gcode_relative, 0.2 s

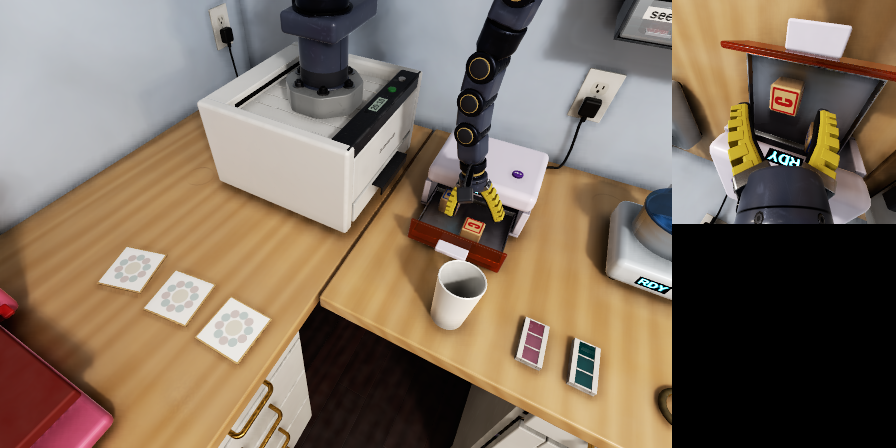R 380 -70 87, 29 -6 -95, -96 -2 -29, 64. Camera 399 -650 605, -34 59 -73, 87 50 0

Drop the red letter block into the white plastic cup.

G91 G1 X2.9 Y0.5 Z-21.9 A0.0 B0.0 C0.0 S61.9
